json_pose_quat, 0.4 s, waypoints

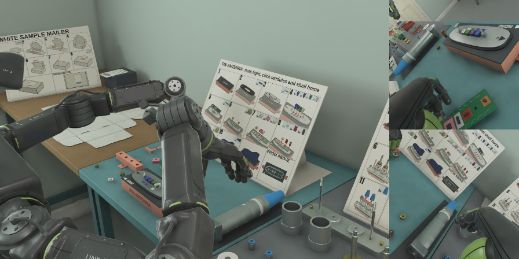R 410 -275 152, 0 1 -100, 98 18 1, 96, tips 15 -12 123, 21 106 124, 4 106 125, -13 107 122, -28 104 102. L 565 85 16, -1 0 -100, 35 94 0, 30, tips 16 -16 107, 16 -78 108, 6 -43 74, -10 -40 66, -22 -39 60. Base. Camera -93 -928 641, 53 75 -40, 80 -59 -6
{"right": {"position": [0.410, -0.275, 0.152], "rotation": [0.001, -0.641, -0.767, -0.005], "gripper": 0.096, "thumb": [0.015, -0.012, 0.123], "index": [0.021, 0.106, 0.124], "middle": [0.004, 0.106, 0.125], "ring": [-0.013, 0.107, 0.122], "little": [-0.028, 0.104, 0.102]}, "left": {"position": [0.565, 0.085, 0.016], "rotation": [0.006, -0.177, -0.984, 0.001], "gripper": 0.030, "thumb": [0.016, -0.016, 0.107], "index": [0.016, -0.078, 0.108], "middle": [0.006, -0.043, 0.074], "ring": [-0.010, -0.040, 0.066], "little": [-0.022, -0.039, 0.060]}, "base": [0.000, 0.000, 0.000]}

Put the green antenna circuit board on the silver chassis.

{"right": {"position": [0.410, -0.274, 0.152]}, "left": {"position": [0.564, 0.086, 0.004], "rotation": [0.003, -0.172, -0.985, -0.001], "index": [0.017, -0.078, 0.108], "little": [-0.021, -0.039, 0.059]}}
